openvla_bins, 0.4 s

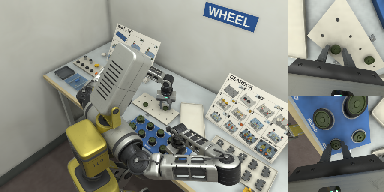R 157 310 1156, -1 73 68, 78 -43 46, 31. L 131 70 1417, 0 73 68, -99 -9 10, 43. Base. Camera 1045, 0 -73 -68

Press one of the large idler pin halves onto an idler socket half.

128 128 128 128 128 128 114 128 128 128 128 128 128 0 128 128 128
